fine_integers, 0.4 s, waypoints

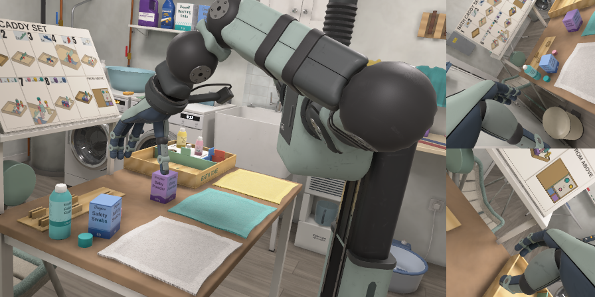R 504 -367 178, 1 -1 -100, 93 -36 1, 44, tips 12 12 104, 20 68 106, 5 68 105, -8 34 55. L 409 276 285, 0 0 -100, -76 64 0, 81, tips 13 10 103, 18 -89 104, 3 -89 105, -11 -90 102. Base. Camera 309 889 480, -4 -97 -25, -99 1 12
50404,-36734,17836,25790,17672,-23,4355,1245,1152,10440,1994,6756,10558,513,6778,10539,-837,3405,5499,40861,27614,28476,-13251,28476,39,8060,1261,1029,10332,1774,-8899,10427,337,-8948,10526,-1056,-9013,10209,0,0,0

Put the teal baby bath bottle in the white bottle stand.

54835,-22076,17762,24535,19460,15,4448,1245,1052,10440,1991,6779,10559,509,6708,10539,-835,3405,5509,40859,27652,28457,-13252,28484,20,8060,1261,1027,10332,1774,-8898,10427,337,-8947,10526,-1056,-9013,10209,5,-9,0
